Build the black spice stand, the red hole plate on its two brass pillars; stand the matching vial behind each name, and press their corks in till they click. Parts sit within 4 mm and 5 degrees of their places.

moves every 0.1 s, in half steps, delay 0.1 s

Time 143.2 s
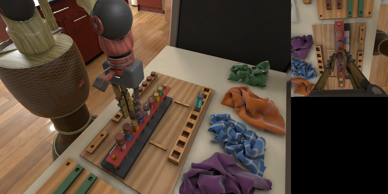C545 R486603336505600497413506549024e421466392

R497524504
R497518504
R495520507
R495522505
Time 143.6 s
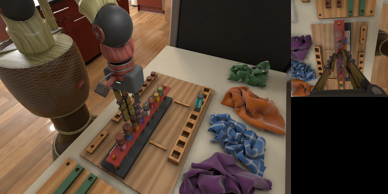C545 R486606336505600496413506549024e422468390

hold
hold
R495510503
R497502504500500500511
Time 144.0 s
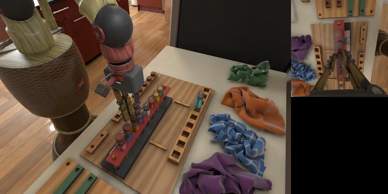C545 R486607336505600496413506549024e423468390

R498500502
hold
hold
hold
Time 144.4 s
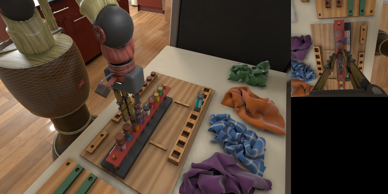C545 R486607336505600497413506549028e423468390

hold
hold
hold
hold
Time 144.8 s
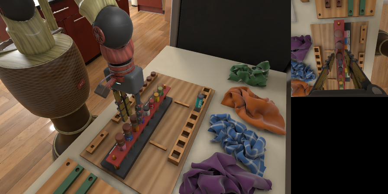C545 R486607336505600497413506549036e422468390

R500480502
R499466508
R495458538
R490466573
R490474598
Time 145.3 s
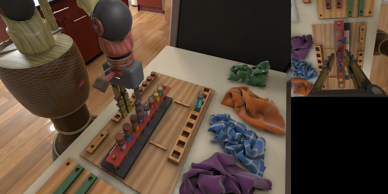C545 R486602338505600497413506549036e420465393

R491484604
R488492606
R489498604
R489500604
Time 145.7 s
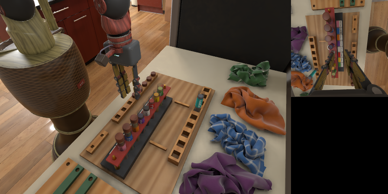C545 R484599358505600496413507549036e416459405

R488504606
R487508605
R487512603
R490524596502502500500
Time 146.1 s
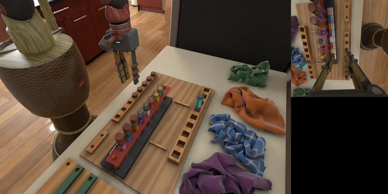C545 R482600379505600495413507549036e413455414

R491544584
R494576552
R501600518
R502606498
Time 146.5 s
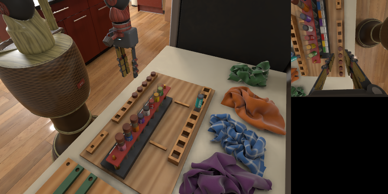C545 R481609395505600495414506550036e416457420

R501594494502500498500
R499566496
R496542497
R498518498
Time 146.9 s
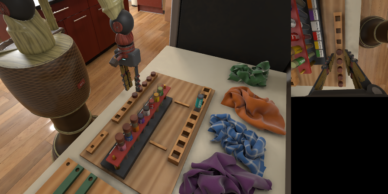C545 R481628395504600497414505550036e428468415

hold
hold
hold
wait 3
R499498496
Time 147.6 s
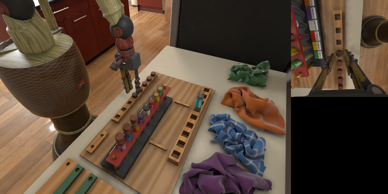C545 R482631395505600496414506550036e430469414

hold
hold
hold
R498514498
R501528496500500500479
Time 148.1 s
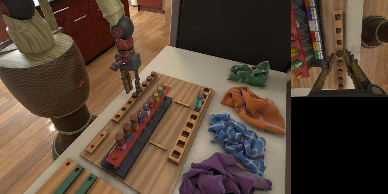C545 R482631395505600496414506550036e430470414

R500528498
R502512498
hold
hold
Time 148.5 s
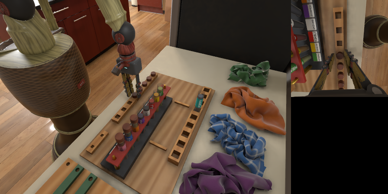C545 R482636394505600496414506550033e433473413

hold
hold
hold
hold
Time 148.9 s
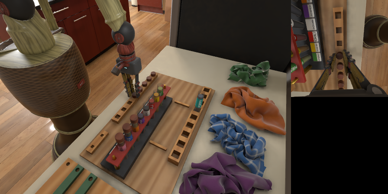C545 R482636394505600496414506550025e433473413

hold
R496478499
R493456495
R481436472
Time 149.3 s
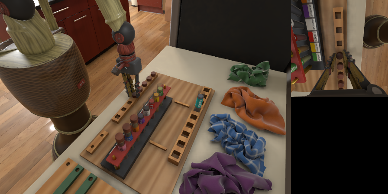C545 R482635394505600496414506550024e433472413

R464432444
R452436420
R448442409
R446448407
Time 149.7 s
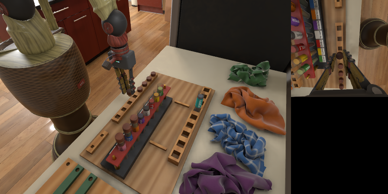C545 R476622385506600497414507550024e422464411

R446448409
R449438413
R460430421
R500426437
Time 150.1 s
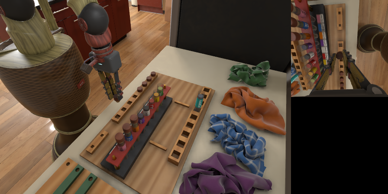C545 R466612367506600497414506550024e411458406

R548430448
R587450449500498502500
R599474447
R595494448
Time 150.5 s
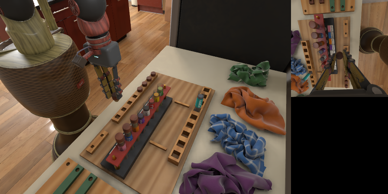C545 R473599355505600497414506550024e410456404

R582502454
R555510469
R532512482
R511508494
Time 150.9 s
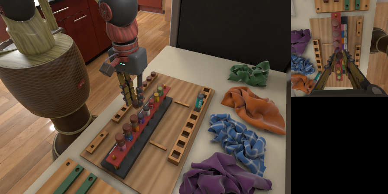C545 R490600346504600498413505549024e421463397

hold
hold
hold
hold
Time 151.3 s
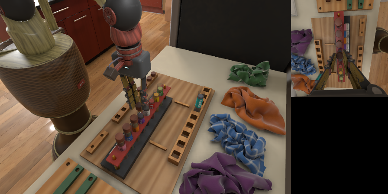C545 R491601345505600497413506549024e422465396

hold
hold
hold
R499496504
hold
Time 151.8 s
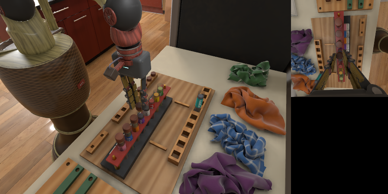C545 R491601345505600497413506549024e422465396

hold
hold
R498498502
R498502502
R498512502
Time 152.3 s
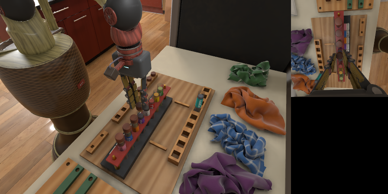C545 R491601345505600497413506549024e422465396

R498522502
R498528502
R498526502
R495520503
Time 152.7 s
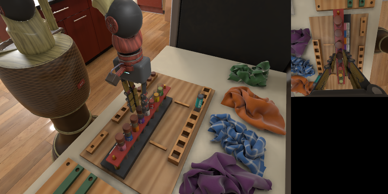C545 R491606345505600497413506549024e424467395

R493520507
hold
hold
hold
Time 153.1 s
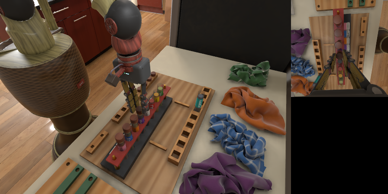C545 R491606345506600497413506549024e424467395

R498508502
R498500502500500500511
R498498502
hold
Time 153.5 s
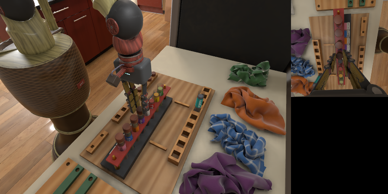C545 R492606345505600497413506549024e425468394

hold
hold
R498496502
hold
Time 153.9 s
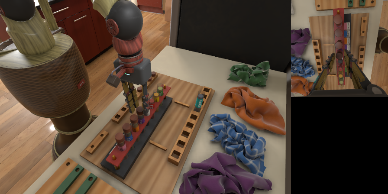C545 R491607345505600497413506549035e424467395

hold
hold
hold
R498482502
R499468508
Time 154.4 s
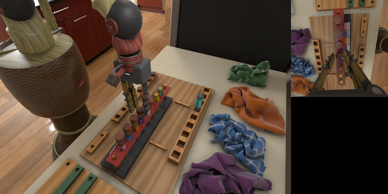C545 R491607345505600497413506549035e424467395

R495460536
R493466572
R492474598
R490484606
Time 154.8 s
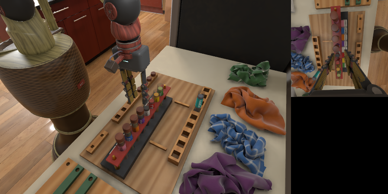C545 R491601351506600497413506549035e421463400

R490494608
R490498606
R490500606
R488502606
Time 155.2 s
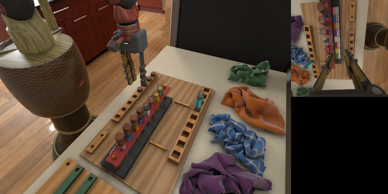C545 R489599373505600496413507549035e417458411

R488508606502502500500
R489512604
R490526598
R492544586
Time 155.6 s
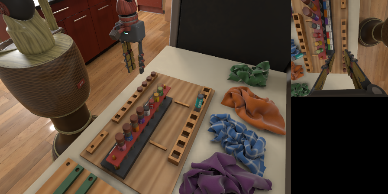C545 R487601396505600496414507550035e415455420

R496574552
R501598518
R500608498
R501594494
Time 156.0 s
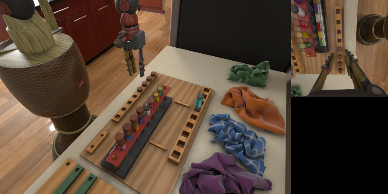C545 R487617406505600496414506550035e423461423

R499568496
R498542498
R498518498
hold
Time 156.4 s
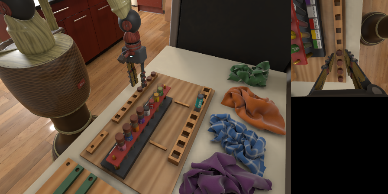C545 R488630405505600497414506550035e432469420

hold
hold
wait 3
R496498497
R497498495
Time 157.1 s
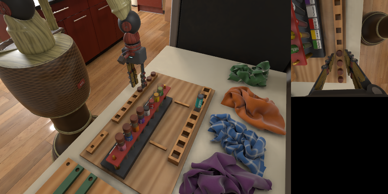C545 R488630405505600497414506550035e433470420

hold
R498498498
hold
hold
R498508500
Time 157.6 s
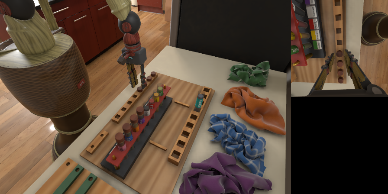C545 R488631405505600497414506550035e433470420

R500518500
R500524500
R502516498500500500480
R498510498
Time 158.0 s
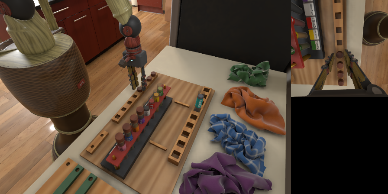C545 R488635405505600497414506550035e435473419

hold
hold
hold
R498498500
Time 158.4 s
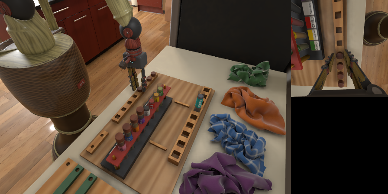C545 R488636404505600496414506550035e436474419

hold
hold
hold
hold
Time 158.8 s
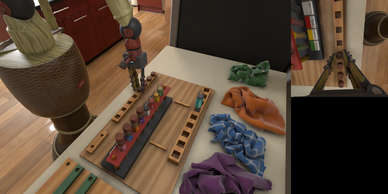C545 R488636405505600496414506550025e436474419

R496478499
R493458495
R481438470
R462432440
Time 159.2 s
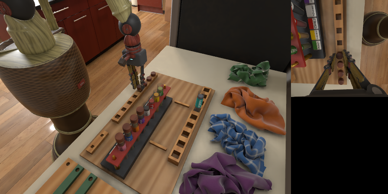C545 R487631404505600496414506550024e434471419

R451434416
R446442407
R445448404
R445448404
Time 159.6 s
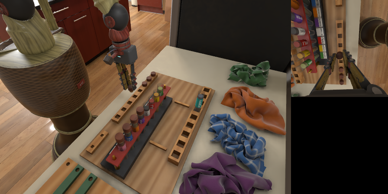C545 R478619388506600497414506550024e422463414

R446438409
R456430419498498502500
R500426435
R546430448
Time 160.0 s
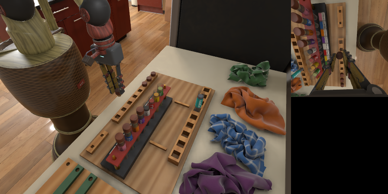C545 R469607371506600497413507550024e410457409

R587450449
R600474445
R595494447
R580502454
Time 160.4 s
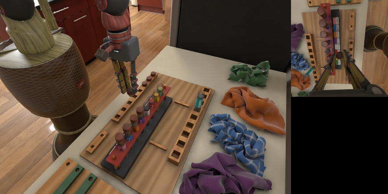C545 R483599361504600497413505550024e415458406

R555508469
R532512483
R511508494
R502502500
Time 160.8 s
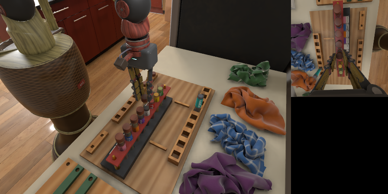C545 R496601354505600497413506550024e424464400

hold
hold
hold
hold
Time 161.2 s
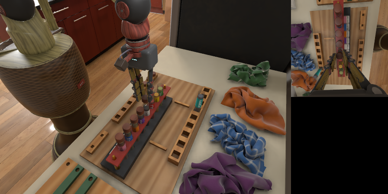C545 R496602354505600497413506550024e424464400

hold
hold
R499496504
hold
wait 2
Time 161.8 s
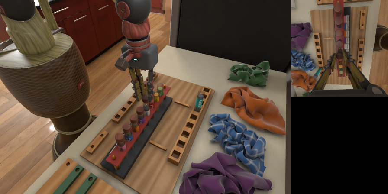C545 R497602354505600497413506550024e424464400

R496498499
R496502497
R496512499
R498522500
R498528502
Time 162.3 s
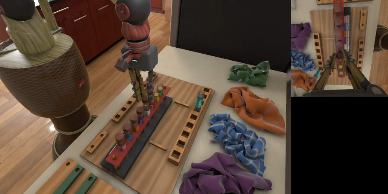C545 R496603354505600497413506550024e425465400

R498524502
R495518503
R493520505
hold
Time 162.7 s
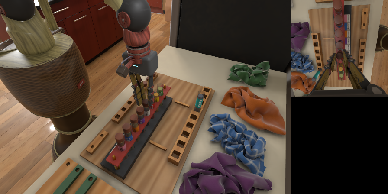C545 R497606354505600496413506549024e426467399

hold
hold
hold
hold
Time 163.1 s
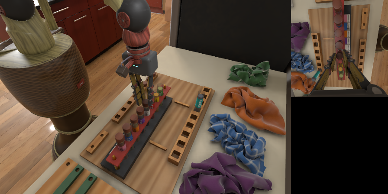C545 R496607354505600496413507549024e427467399

R496508501
R498500502500500500511
R498498500
R496498501500500500500
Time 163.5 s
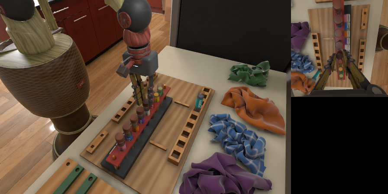C545 R497607354505600497413506550024e427467399

R496498501
hold
hold
hold
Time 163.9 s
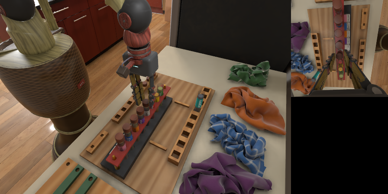C545 R496607354505600497413506550035e427467399

hold
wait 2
R498482502
R499468508
R497458536
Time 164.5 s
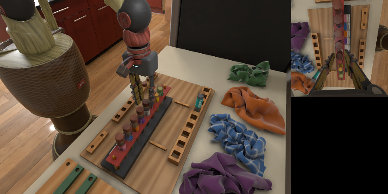C545 R496606354505600497413506550036e426467399

R493464572
R492474600
R492486608
R492494610
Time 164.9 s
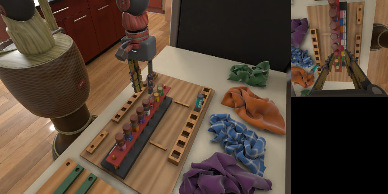C545 R496600363505600496413506550036e422461407

R492498606
R492500606
R490504608
R490508608
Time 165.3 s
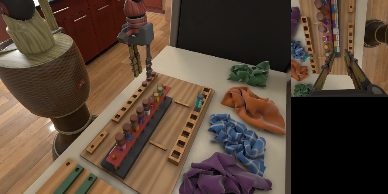C545 R495599387505600496413507549036e419457417

R490512606
R492526598
R492544586504502501500
R494574552
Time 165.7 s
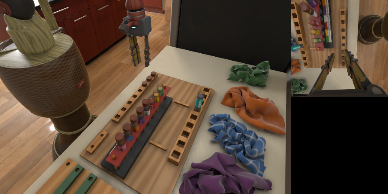C545 R493602408505600495413507549036e418456426

R501598518
R500606498
R501596494
R501568496
